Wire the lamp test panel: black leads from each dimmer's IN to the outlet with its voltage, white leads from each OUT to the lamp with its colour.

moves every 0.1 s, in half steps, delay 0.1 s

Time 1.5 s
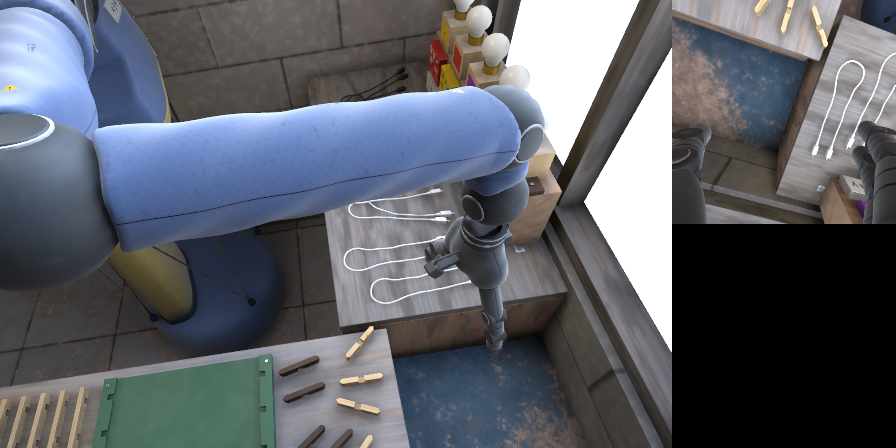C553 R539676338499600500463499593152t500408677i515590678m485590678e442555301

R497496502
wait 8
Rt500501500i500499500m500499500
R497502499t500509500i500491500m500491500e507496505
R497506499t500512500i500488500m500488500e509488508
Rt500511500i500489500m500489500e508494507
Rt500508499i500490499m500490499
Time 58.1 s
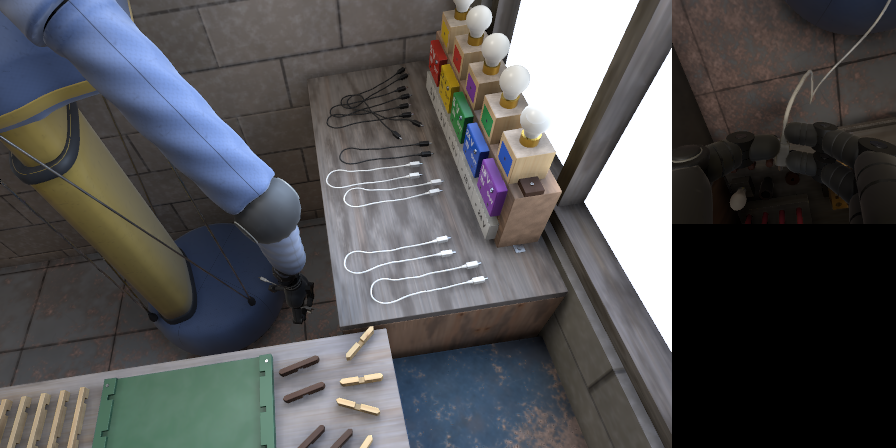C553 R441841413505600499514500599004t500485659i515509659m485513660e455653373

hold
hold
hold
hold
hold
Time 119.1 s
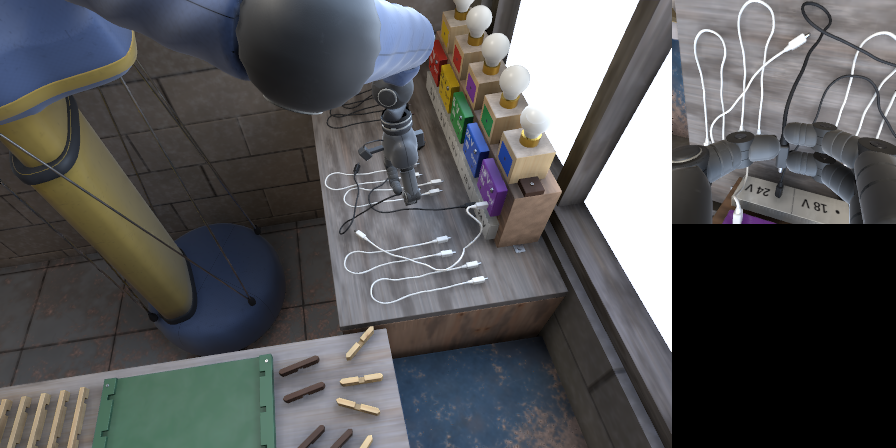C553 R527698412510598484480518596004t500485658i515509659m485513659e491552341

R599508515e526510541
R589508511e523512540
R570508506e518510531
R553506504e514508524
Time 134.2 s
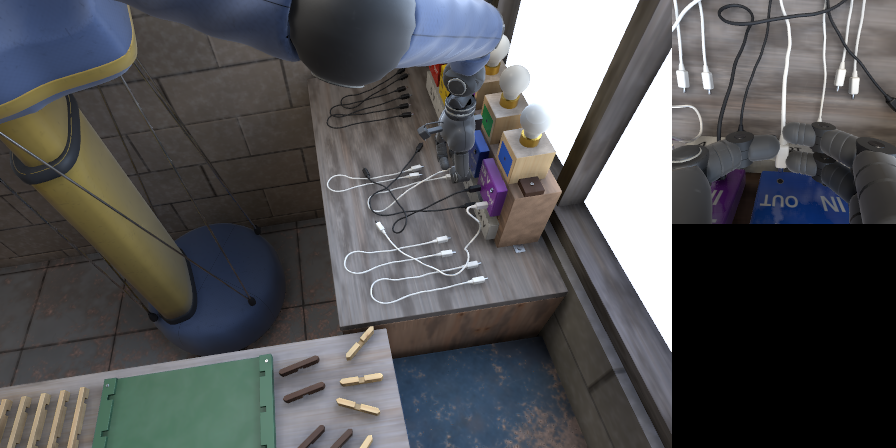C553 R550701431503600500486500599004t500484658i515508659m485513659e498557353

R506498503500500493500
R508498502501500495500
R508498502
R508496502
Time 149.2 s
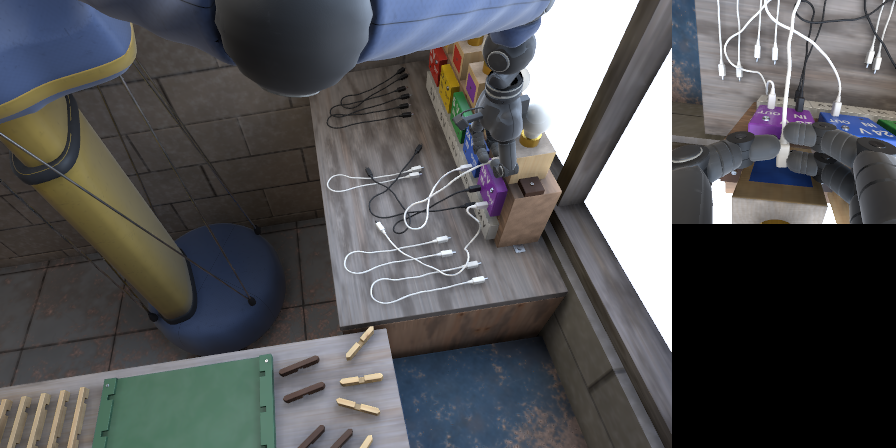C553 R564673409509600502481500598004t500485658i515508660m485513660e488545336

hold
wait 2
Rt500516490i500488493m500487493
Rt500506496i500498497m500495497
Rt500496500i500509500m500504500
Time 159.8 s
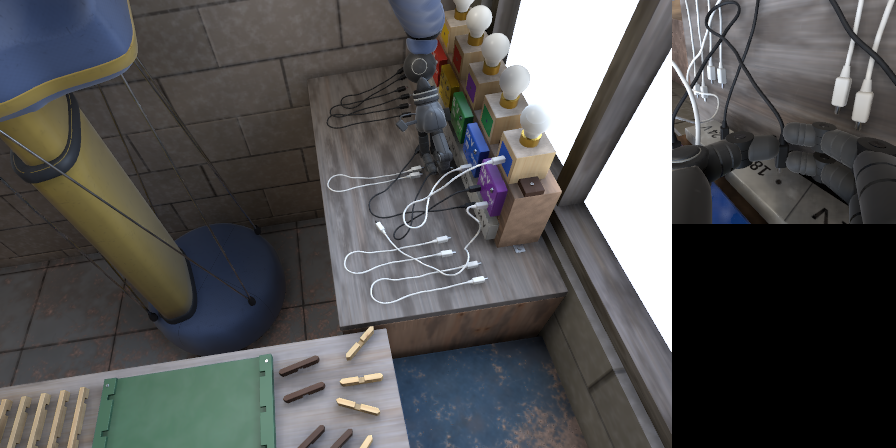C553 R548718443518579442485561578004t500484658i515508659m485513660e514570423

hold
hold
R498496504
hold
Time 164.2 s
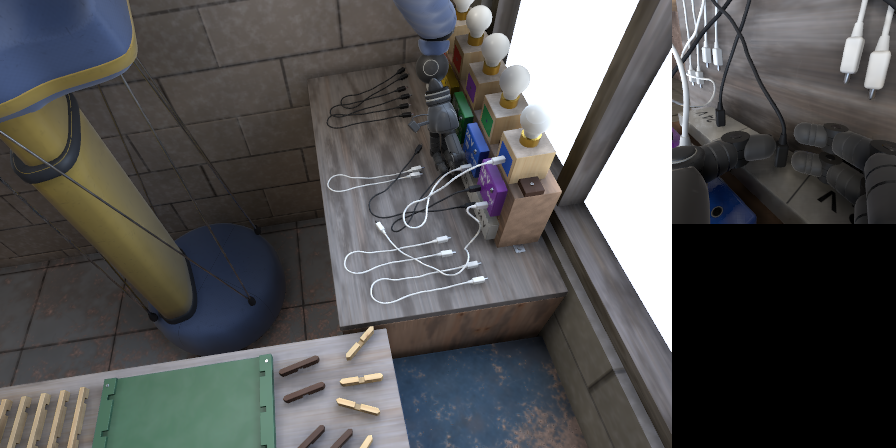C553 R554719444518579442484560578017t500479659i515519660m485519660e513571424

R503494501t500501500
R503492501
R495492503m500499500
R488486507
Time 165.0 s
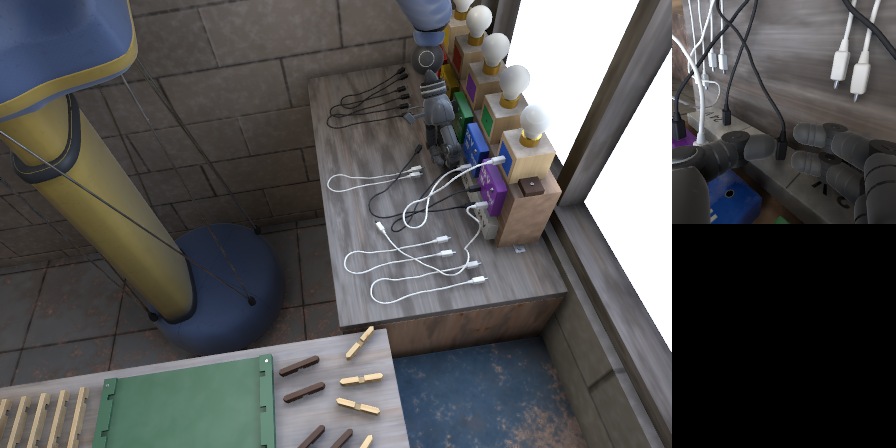C553 R551713448519580443484560578015t500480659i515518660m485518660e514569424

R451460558519470510500e509440472
R455474558528456516500e506448434
R463492551534446522500e502460402
R472500548538440529500e495472387
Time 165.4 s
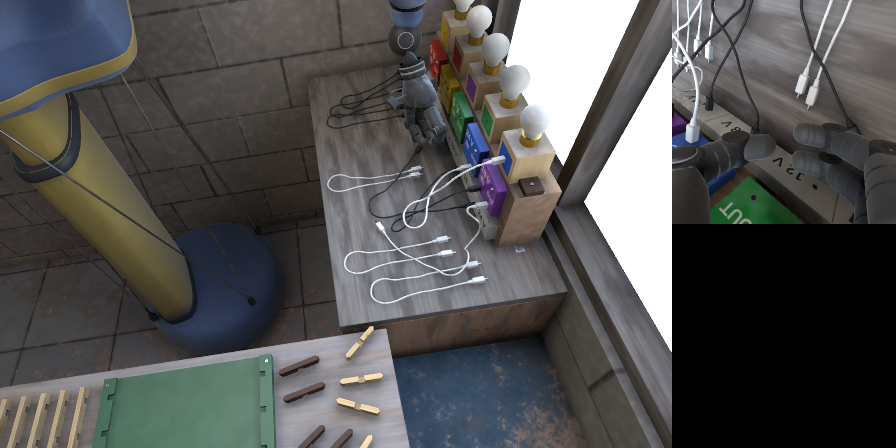C553 R541707460524589461460545579015t500480659i515518660m485518660e516557417

R477506548536438535500e491482397
R479508551532440535500e489502416
R478512559526446533500e485544430
R479514556519456528500e488556459
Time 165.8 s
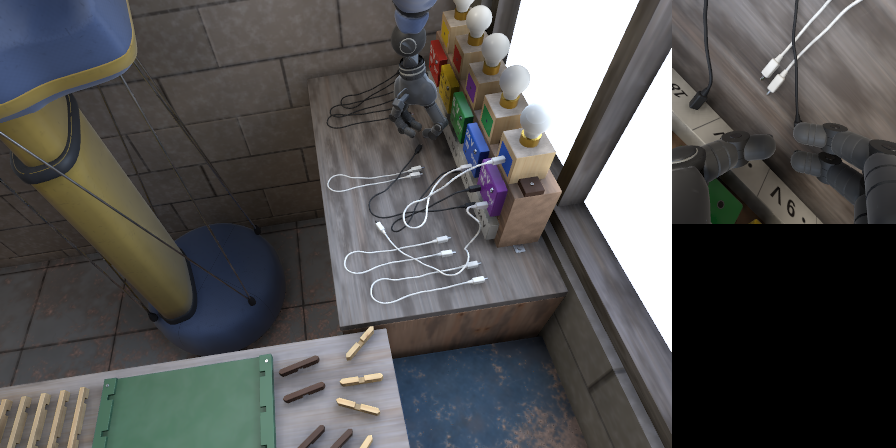C553 R535709474509599494418511556015t500480659i515518660m485518660e514555396

R484512544511472519500e496532498
R486506531506486510500
R491500517505496504500
R496498505503498501500
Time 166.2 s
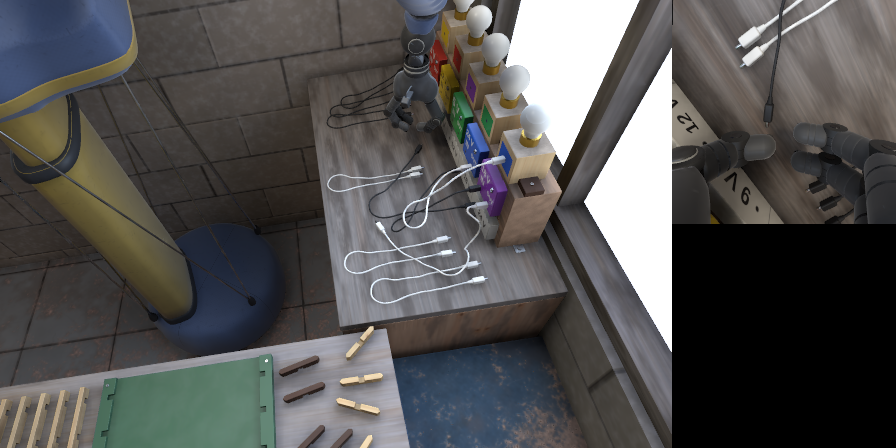C553 R532711480500600500411500545015t500480659i515518660m485518660e513559396

hold
R497498499
hold
Rt500498500i500502500m500503500
R499504494502502499500
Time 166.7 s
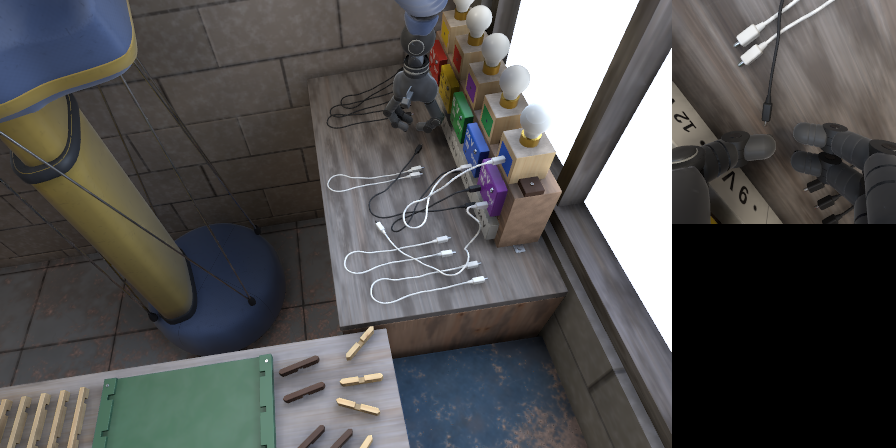C553 R532711480500600500411500545015t500480659i515518660m485518660e513559396

R502514483503502498500t500498500i500502500m500502500
R505528469505504497500
R510536462507506496500
R507538464507506496500
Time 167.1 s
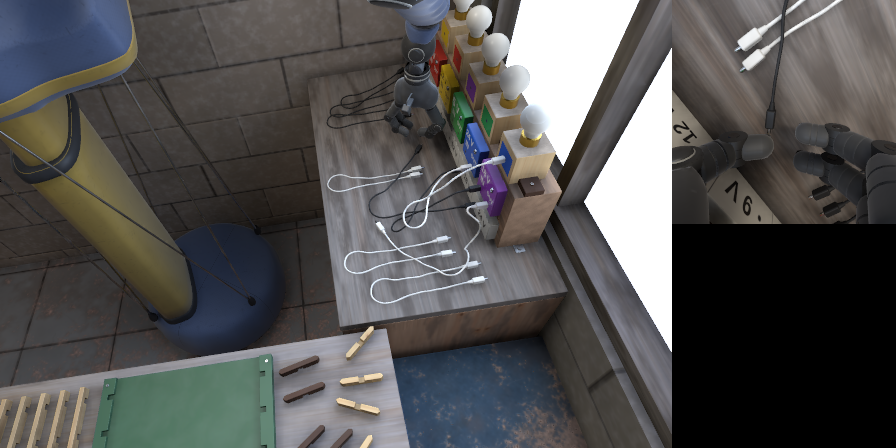C553 R533715477501600502411500546019t500478659i515520660m485520660e512562391

R502534476505504497500
R501528490
R499526498
R498520501
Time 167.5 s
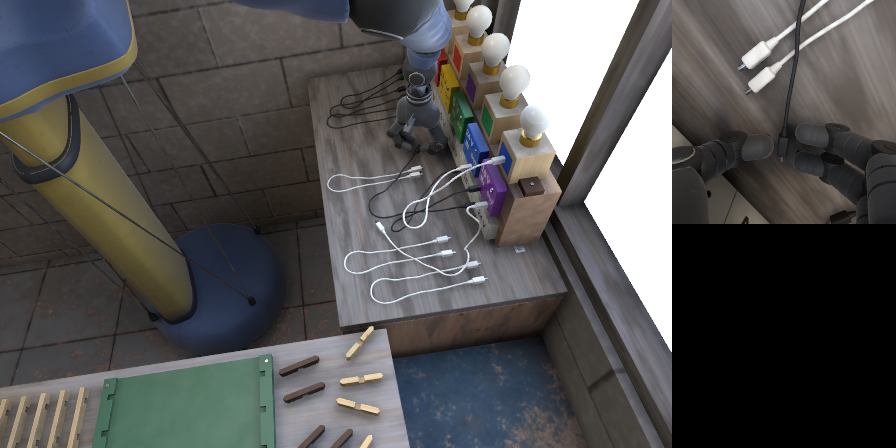C553 R535723471502600506413499549020t500478659i515520660m485520660e510567386

R498512501
R497504499
hold
hold
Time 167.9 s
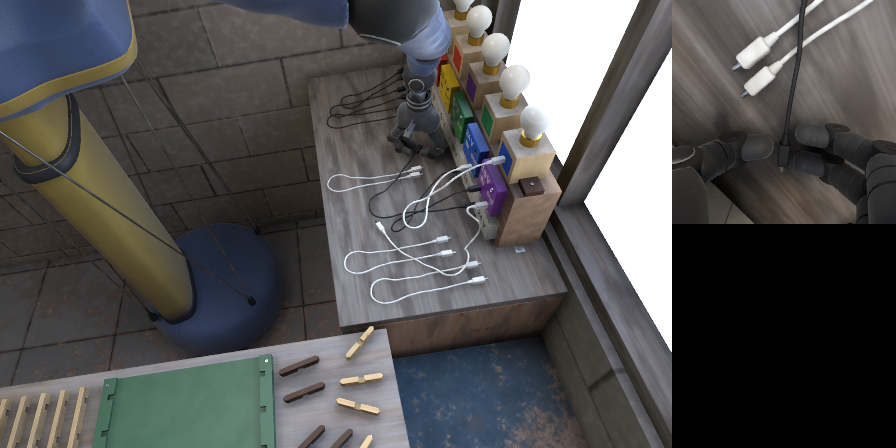C553 R535726471503600506413499549019t500478659i515520659m485520660e510569386

R497500502t500503500i500498501m500497500
Rt500506500i500496501m500495500
R498500504i500496501m500495500
R498500504t500504500i500496501m500495500
Rt500503500i500496501m500495500
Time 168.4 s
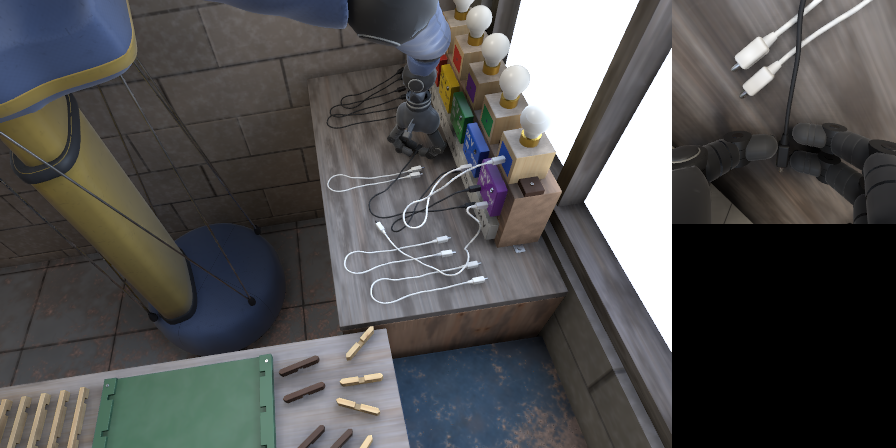C553 R535726472502600506413499549010t500483659i515516659m485516660e510569387

Rt500498500i500496501m500500499
Ri500496501m500501500
Ri500495501
hold
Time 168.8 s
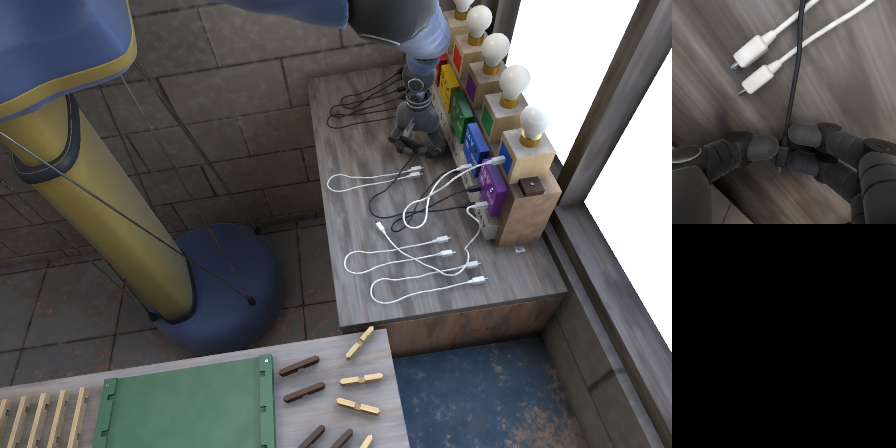C553 R535726472502600506413499549009t500483659i515513660m485515660e510569387

Ri500496501
Rt500504498i500498499m500497498
Rt500511494i500493496m500491495
Rt500517490i500489493m500486493
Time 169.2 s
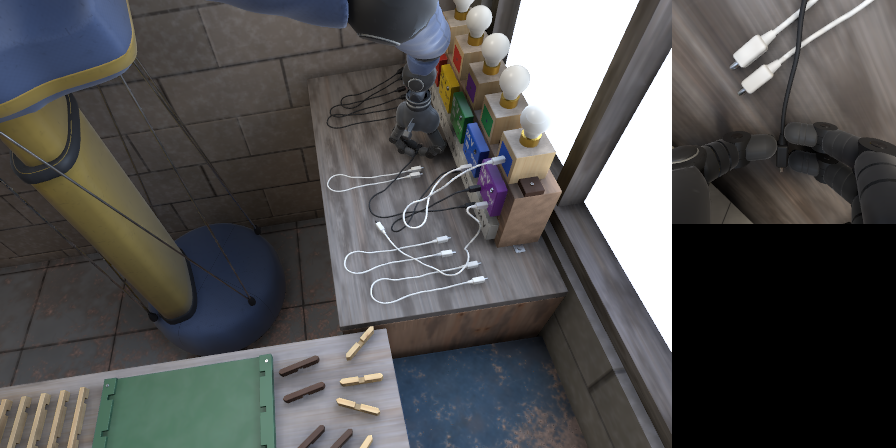C553 R535726472502600506413499549008t500482659i515509660m485515660e510569387

Rt500518489i500487492m500486492
R497496499t500517490m500486493e500498500
R496490500i500487493e501494502
R496480500e501492497
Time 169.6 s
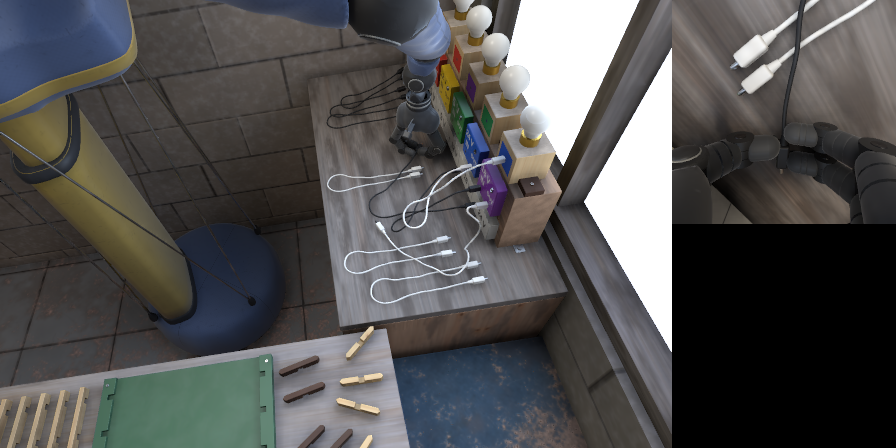C553 R535726472503600506413499549004t500485658i515509659m485513659e510568387

R495460499499506498500i500486493m500486493e500484488
R493440495499514498500e500472479
R492424491498528497500e498464473
R489422481495542496500e498468476
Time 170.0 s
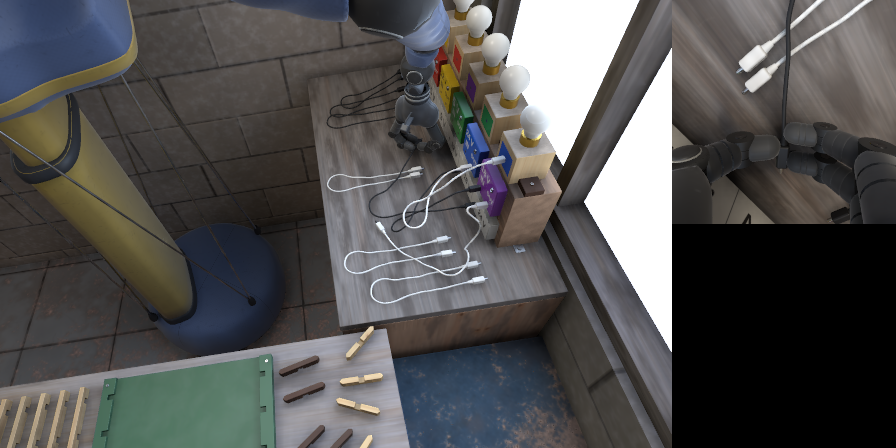C553 R534719471504600505415500553004t500485658i515509659m485513659e510564384

R489424472493552495500
R488432459489560497500
R492442449489562497500
R494450441487562498500e495482480
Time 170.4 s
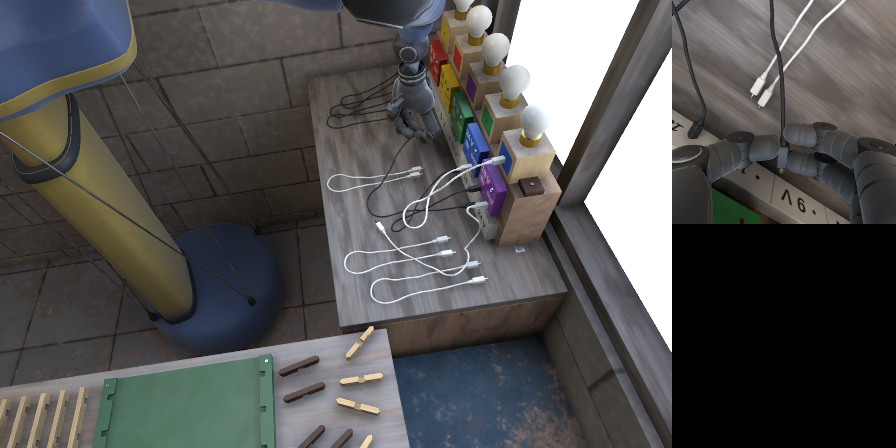C553 R532702463508600497445507583004t500485658i515509659m485513659e508556375

R506466434488556500500e496488484
R522482434488548500500e495496482
R541502439491536501500e496504489
R555516452496522500500e498508497
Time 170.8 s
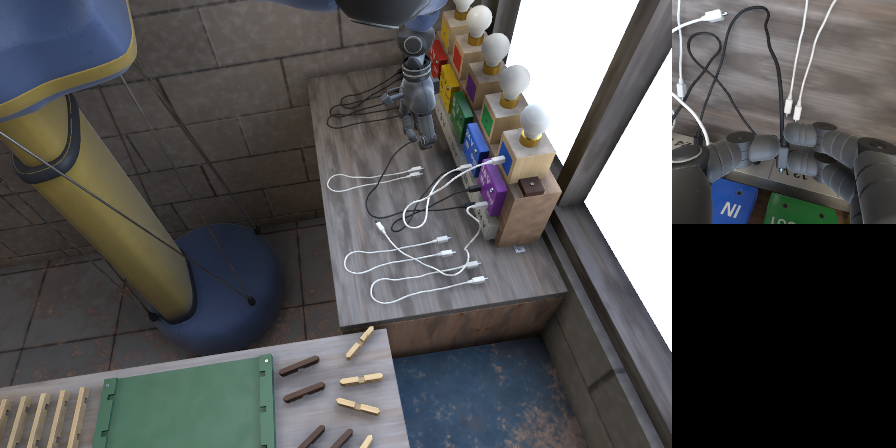C553 R535696449506599487481514597004t500485658i515509659m485513659e507555371

R556522470497510499500t500515491i500488494m500488494
R549518486t500513493i500489495m500489495
R534508499
R517502502i500490495
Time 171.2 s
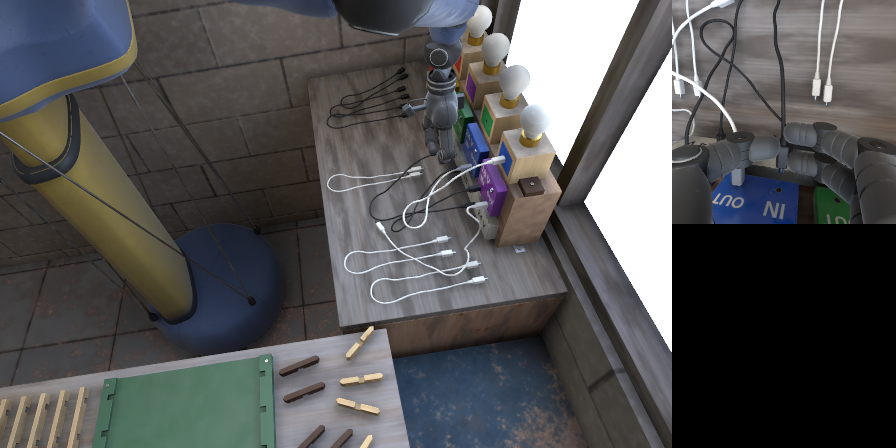C553 R546701443504599485488515598004t500485658i515509660m485513660e507556372

R505500501500500500500
R500498500
hold
R497496502499500498500
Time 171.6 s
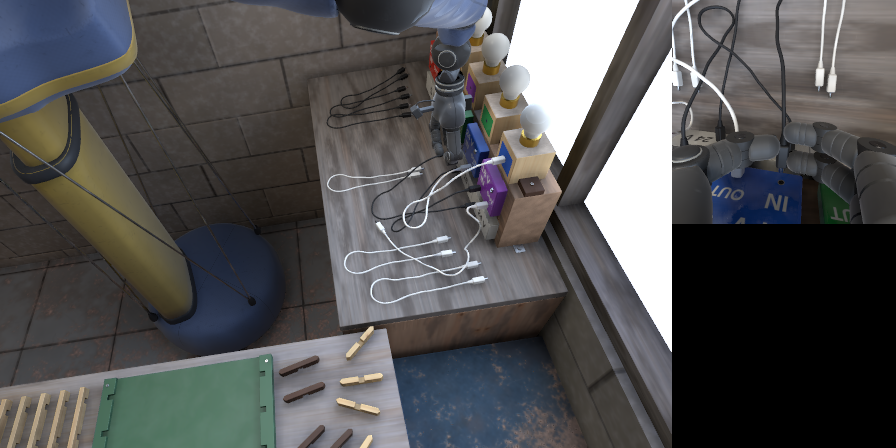C553 R549702443504599485488515598004t500485658i515509660m485513660e507557373

hold
hold
hold
R502498499501498497500
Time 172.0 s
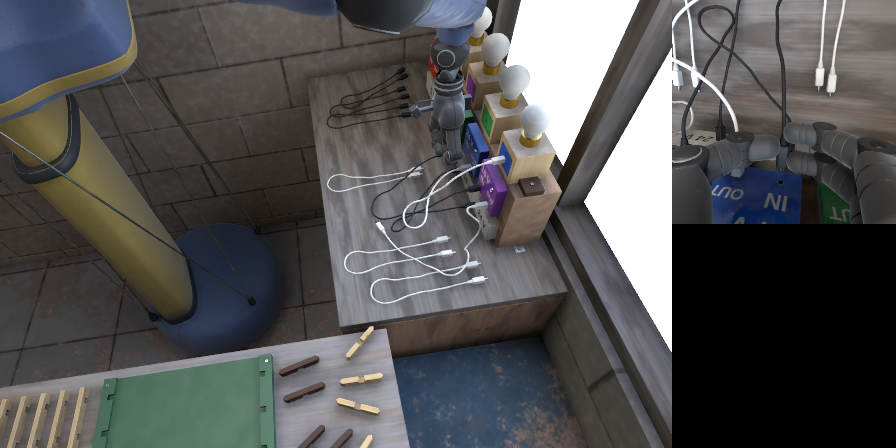C553 R549702443505599485488516598004t500485658i515509660m485513660e507557373

R507498500500496496500
R508498502500496496500
R509496504501496497500
R508496502501498497500
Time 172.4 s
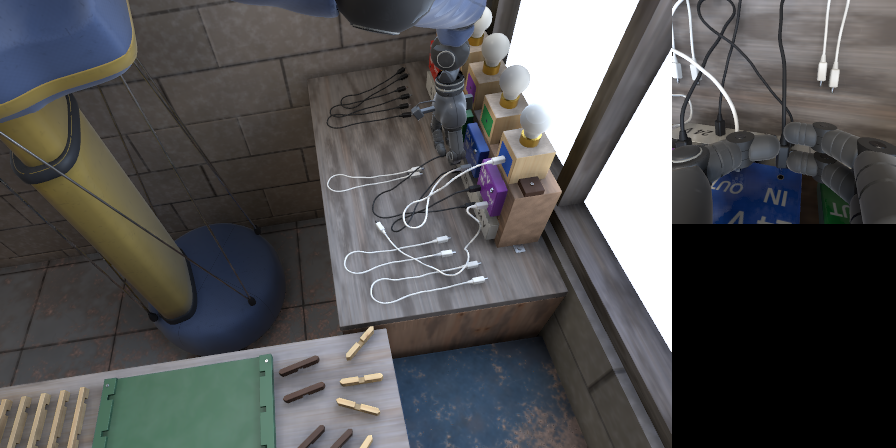C553 R551702443508599485485516598004t500485658i515509660m485513660e507557373

R508496502
R508496502
R508496502
R511496503t500515491i500488493m500487494
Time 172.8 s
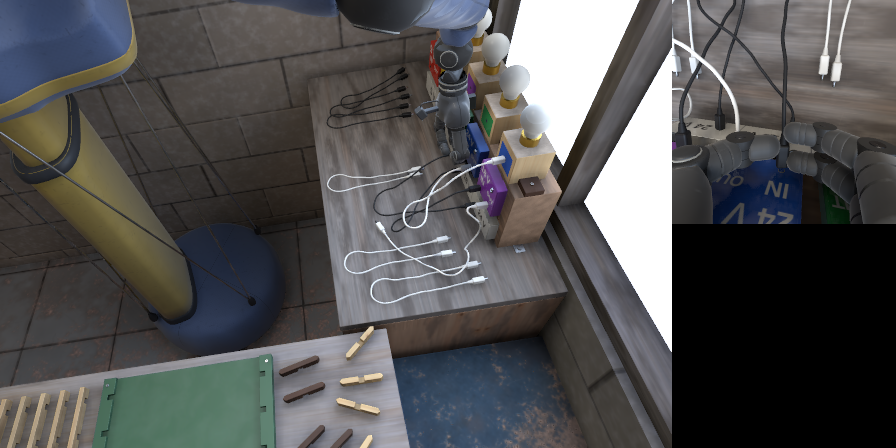C553 R553702443508599485485516598004t500485658i515509660m485514660e507557374

R514496504t500517489i500486492m500485492
R515496503t500518488i500485491
R518496503m500484492
hold
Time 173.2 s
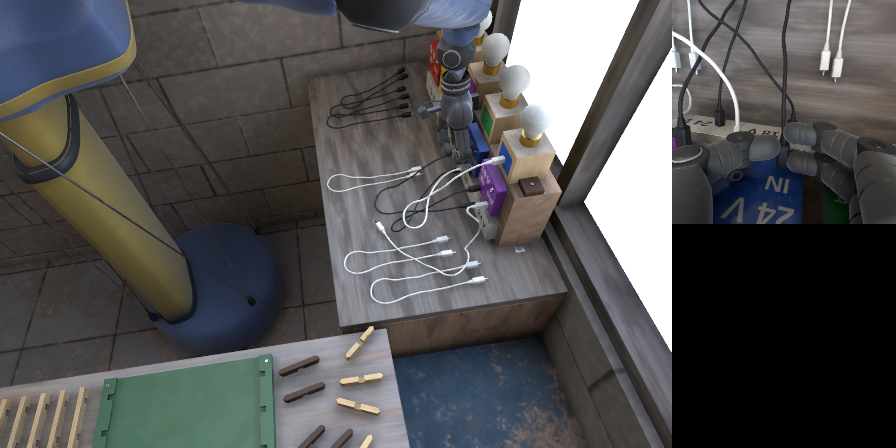C553 R554702444508599485485516598004t500485658i515509660m485513660e508557375

hold
R498498501500500500500
hold
hold
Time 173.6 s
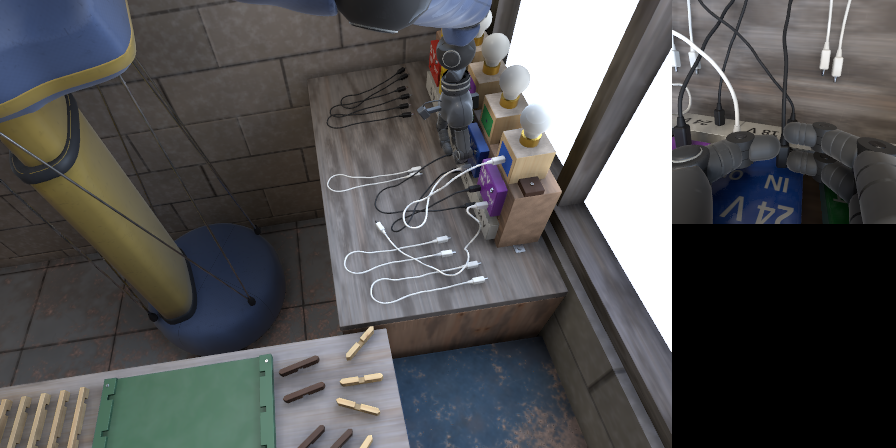C553 R554702444509599485485516598004t500485658i515509660m485513660e508557374

hold
hold
R497496502
hold
hold
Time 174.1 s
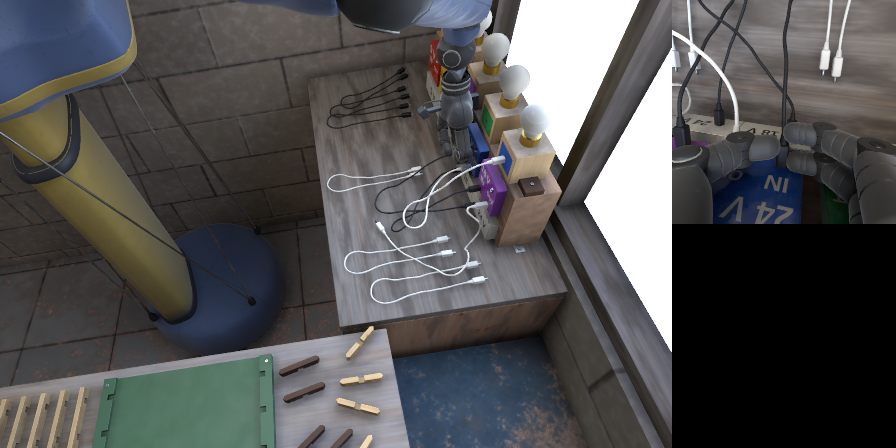C553 R554702444509599485485516598004t500485658i515509660m485513660e508557374

hold
Rt500518489i500486492m500485492
Rt500512493i500493495m500491495
Rt500502498i500503499m500500498
Rt500496500i500509500m500505500
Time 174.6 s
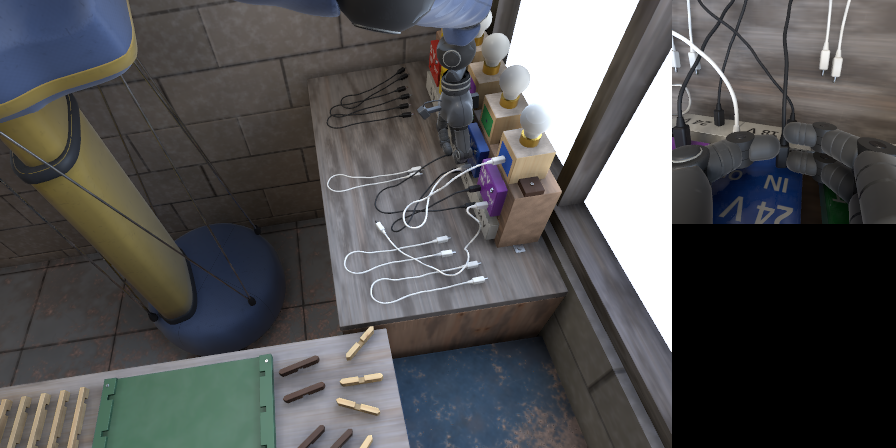C553 R554702444508599485485516598004t500485659i515509660m485513660e508557374

Ri500509501m500505500
Rt500496500i500508501m500504500
Ri500503500m500502500
R497496499t500499500
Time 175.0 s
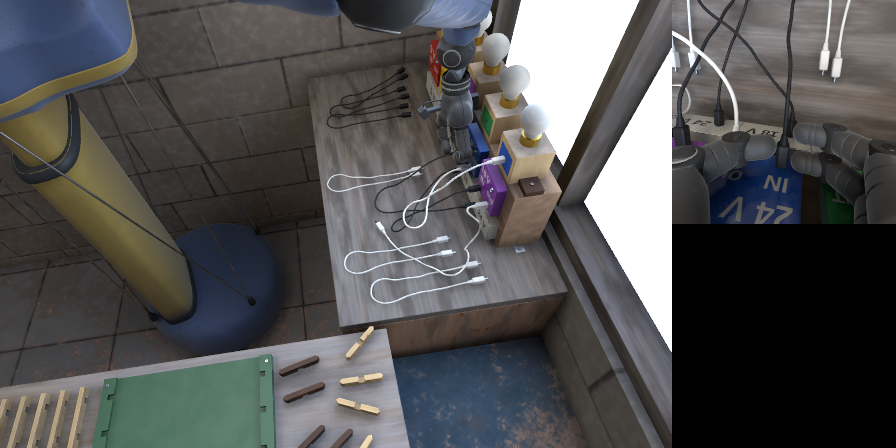C553 R554702444508599485485516598016t500480658i515519660m485518660e508557374

Ri500499500
R503496501t500501500m500499500
R505496501
R498494501
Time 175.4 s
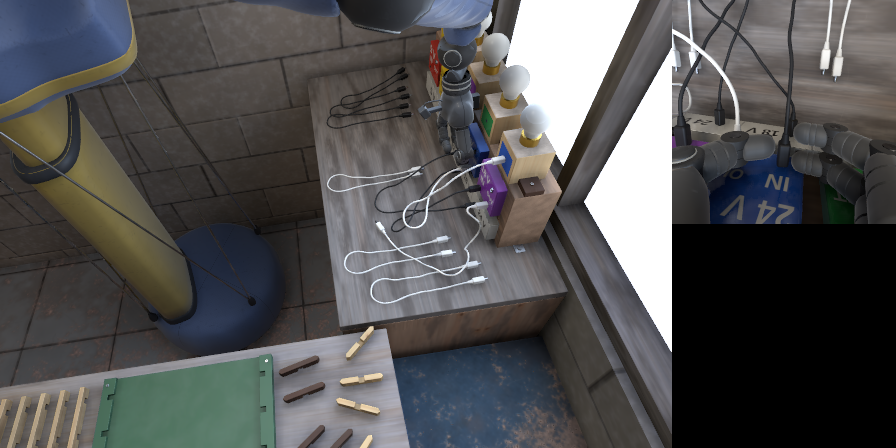C553 R554702444508599485485516598016t500480658i515518660m485519660e508557374

R489488502
R481478504
R472470507501500502500
R454464517505496504500
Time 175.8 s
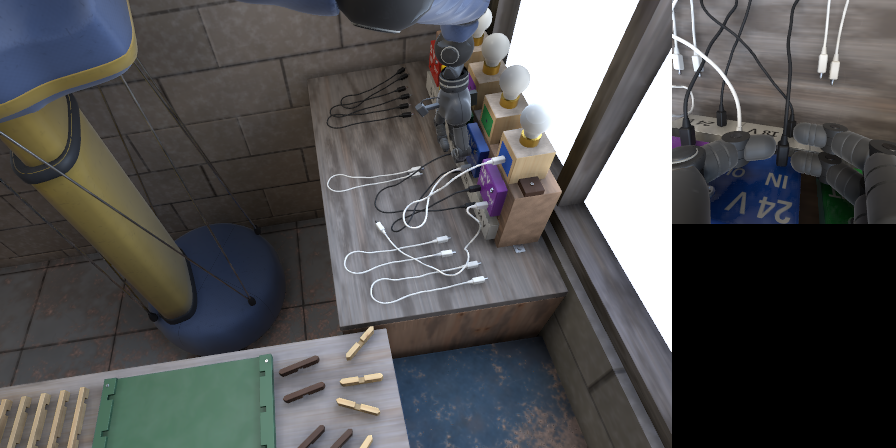C553 R551698444508599486485515598015t500481658i515518660m485518660e507555372

R442468531510492506500
R440494544515488510500e493508483
R448530546517486513500e495526496
R465562539513488511500e500542512
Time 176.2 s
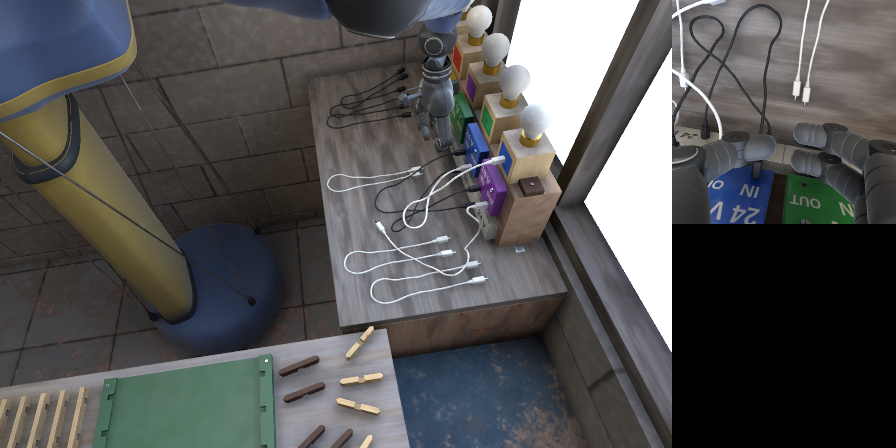C553 R540698452503600496476505597015t500481658i515518660m485518660e506556369

R479574528508492507500e501548518
R488560516e500538512
R494536506503500501500e499524505
R494514501
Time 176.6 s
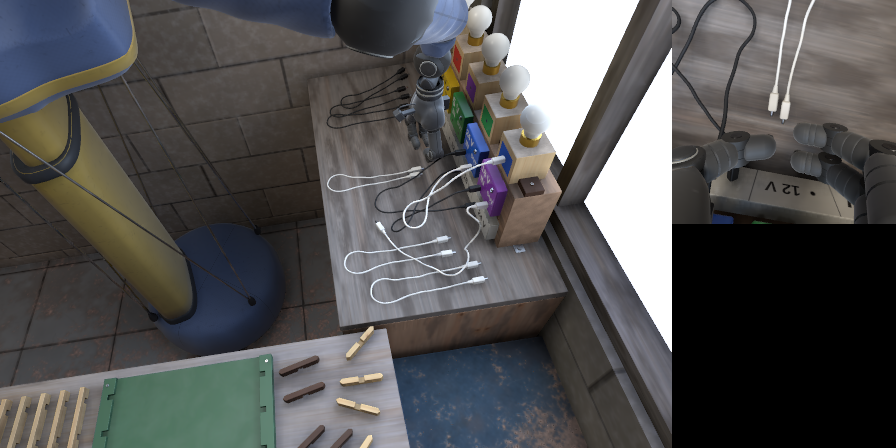C553 R537711456499600500473500596015t500481658i515518660m485518660e506564372

R496502500
hold
hold
R484506500502502499500
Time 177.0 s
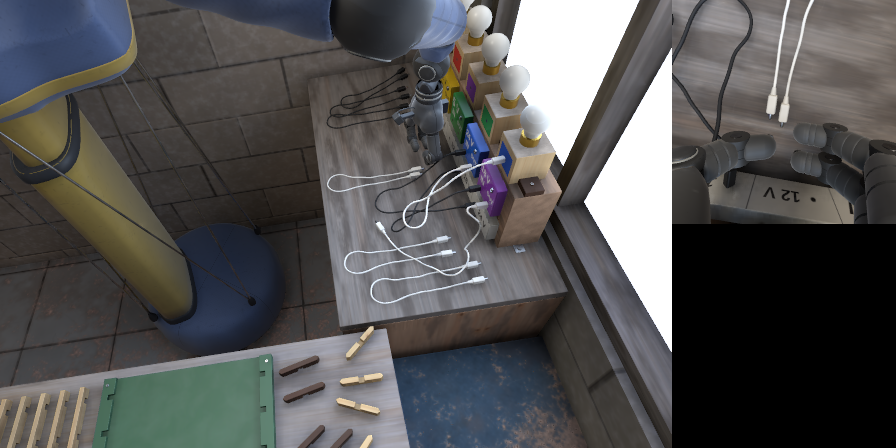C553 R537711456499600500473500596015t500481658i515518660m485518660e506564372

R467514498501506497500
R447524496501508495500
R435530496501510495500
R437534495501510495500
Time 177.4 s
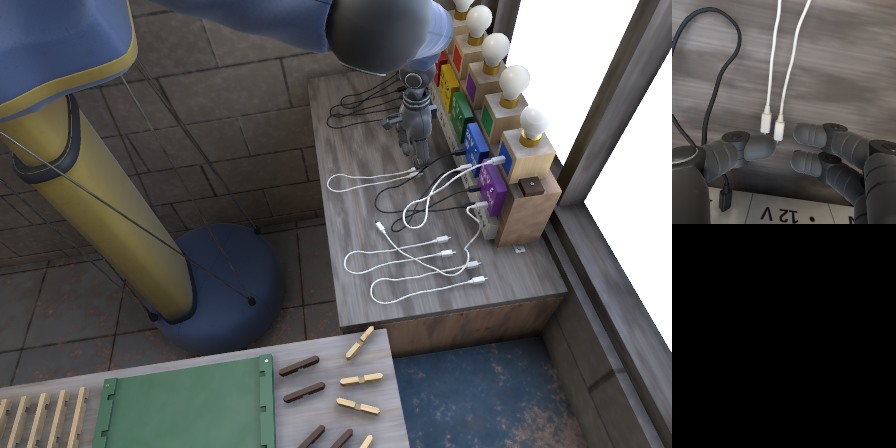C553 R527717456502600501478500598015t500481658i515518660m485518660e504568368

R452530497501508495500e491520489
R471530498
R489526502
R498520501
